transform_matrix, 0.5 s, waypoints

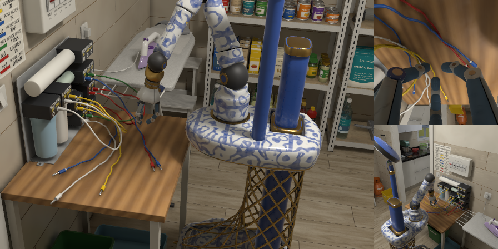R 400 72 144, 20 6 -98, -64 76 -9, 24, tips 0 -20 146, 18 10 146, -18 10 147. Base. Camera -39 1747 1075, 14 -87 -48, -98 -18 4
matrix: -0.738 -0.644 0.201 0.400 -0.648 0.760 0.058 0.072 -0.191 -0.087 -0.978 0.144; gripper: 0.024; thumb: 0.000 -0.020 0.146; index: 0.018 0.010 0.146; middle: -0.018 0.010 0.147
base: 0.000 0.000 0.000

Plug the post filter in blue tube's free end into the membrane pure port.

matrix: -0.530 -0.848 0.005 0.314 -0.848 0.530 -0.016 0.145 0.011 -0.013 -1.000 0.070; gripper: 0.025
